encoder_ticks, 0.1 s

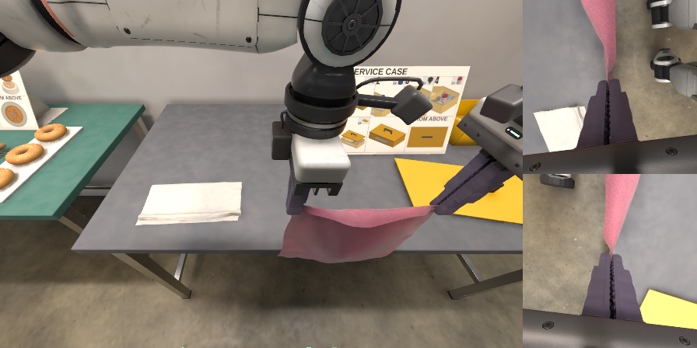R joints 130 74 -110 125 -70 99 -39, 333 -316 218, -1 0 -100, 100 0 -1, 2. L joints 113 4 -91 99 113 -88 4, 333 -56 219, 0 1 -100, -100 0 0, 3. Torso joints 386. Base. Head 0 48. Camera 149 0 503, 67 0 -74, 0 -100 0
3528,2887,797,3471,1252,3179,1604,2,3337,2093,1016,3172,3334,1048,2094,3,386,0,0,2048,2049,2593

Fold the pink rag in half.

3482,2821,778,3376,1218,3129,1557,0,3310,2089,985,3088,3301,1046,2010,0,385,0,0,2048,2049,2593
